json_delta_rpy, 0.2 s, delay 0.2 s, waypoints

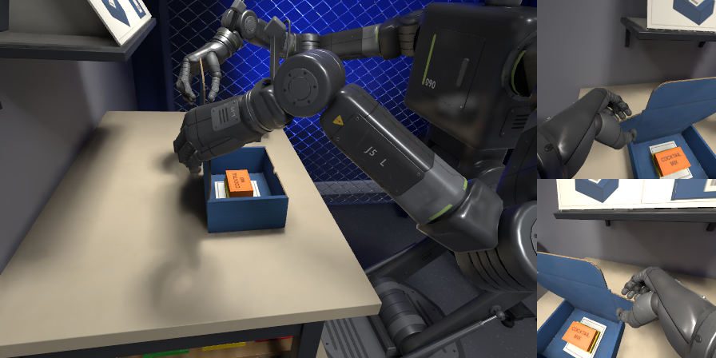R 594 -129 998, -2 65 -76, 100 4 0, 26, tips 15 26 124, 21 67 125, 4 67 126, -12 69 121, -27 70 109. L 587 137 996, 5 -64 -76, -100 -9 1, 27, tips 15 -26 124, 21 -67 125, 4 -68 125, -13 -68 122, -28 -70 109. Base. Camera 601 644 1234, -20 -84 -50, -98 18 8

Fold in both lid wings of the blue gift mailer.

{"right": {"position": {"x": -0.1, "y": 0.1, "z": 0.3}, "grip": 0.13, "thumb": {"thumb_x": 0.1, "thumb_y": 6.2, "thumb_z": 0.0}, "index": {"index_x": 0.0, "index_y": -7.3, "index_z": 0.0}, "middle": {"middle_x": 0.0, "middle_y": -8.8, "middle_z": 0.0}, "ring": {"ring_x": 0.0, "ring_y": -4.0, "ring_z": 0.0}, "little": {"little_x": 0.0, "little_y": -6.0, "little_z": 0.0}}, "left": {"position": {"x": 0.2, "y": 0.4, "z": 0.9}, "rotation": {"roll": 0.5, "pitch": 0.2, "yaw": 0.0}, "grip": 0.16, "thumb": {"thumb_x": 0.0, "thumb_y": -3.0, "thumb_z": 0.0}, "index": {"index_x": 0.0, "index_y": 7.3, "index_z": 0.0}, "middle": {"middle_x": 0.0, "middle_y": 6.1, "middle_z": -0.1}, "ring": {"ring_x": 0.0, "ring_y": 7.3, "ring_z": 0.0}, "little": {"little_x": -0.1, "little_y": 7.3, "little_z": 0.0}}, "base": {"forward": 0.7, "left": 0.0, "turn_left": 0.0}}
